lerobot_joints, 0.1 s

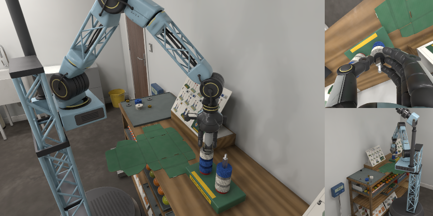R joints 57 39 2 99 -1 43 -100, 450 -562 187, 0 2 -100, 70 71 1, 28, tips 0 -25 176, 30 17 177, 0 26 179, -30 18 177. Torso joints 631. Base. Camera -86 -1053 740, 48 75 -45, 83 -56 -5
{"j1.pos": 57.0, "j2.pos": 38.6, "j3.pos": 2.1, "j4.pos": 99.0, "j5.pos": -1.2, "j6.pos": 43.2, "j7.pos": -99.8, "grip.pos": 19, "thumb_x.pos": 0.0, "thumb_y.pos": -25.4, "thumb_z.pos": 176.2, "index_x.pos": 30.3, "index_y.pos": 17.4, "index_z.pos": 176.9, "middle_x.pos": 0.0, "middle_y.pos": 26.2, "middle_z.pos": 178.7, "ring_x.pos": -30.3, "ring_y.pos": 17.9, "ring_z.pos": 176.9, "t1.pos": 631.1, "forward.pos": 0.0, "left.pos": 0.0, "turn_left.pos": 0.0}

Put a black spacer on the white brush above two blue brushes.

{"j1.pos": 57.0, "j2.pos": 38.6, "j3.pos": 2.1, "j4.pos": 99.0, "j5.pos": -1.2, "j6.pos": 43.2, "j7.pos": -99.8, "grip.pos": 9, "thumb_x.pos": 0.0, "thumb_y.pos": -23.4, "thumb_z.pos": 175.2, "index_x.pos": 30.3, "index_y.pos": 18.1, "index_z.pos": 177.0, "middle_x.pos": 0.0, "middle_y.pos": 23.2, "middle_z.pos": 177.8, "ring_x.pos": -30.3, "ring_y.pos": 18.6, "ring_z.pos": 177.0, "t1.pos": 631.1, "forward.pos": 0.0, "left.pos": -0.1, "turn_left.pos": 0.0}
